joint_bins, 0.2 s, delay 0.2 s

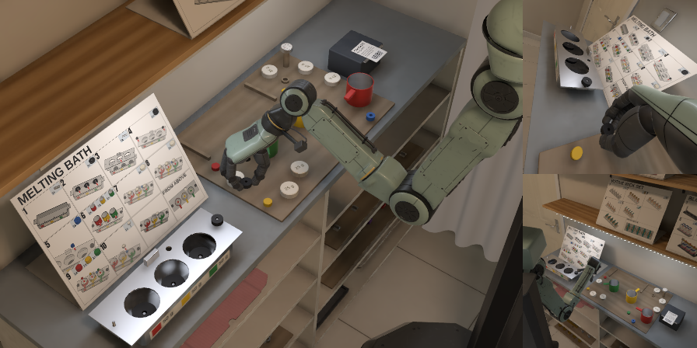R joints 31 12 109 24 -92 -35, 569 -178 73, 0 0 -100, 98 20 0, 19, tips 20 35 148, 31 73 150, 8 74 150, -14 48 73. Torso joints 704. Base. Camera 479 1080 1422, 3 -69 -72, -100 -4 0

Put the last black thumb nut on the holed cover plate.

112 135 124 127 126 131 9 128 128 128 128 128 128 128 128 128 128 128 127 128 128 128 128
